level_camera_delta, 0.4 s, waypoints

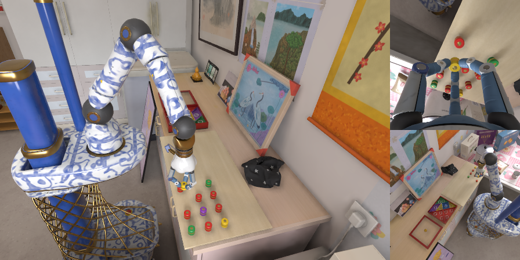R -17 638 576, 1 100 -1, 97 -1 25, 20, tips 0 -18 146, 15 8 146, -16 9 146. Base. Camera 723, 2 56 83, 100 -4 0

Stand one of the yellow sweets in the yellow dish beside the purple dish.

R501500651500500501486t500509496i488494494m513493494 B500500500
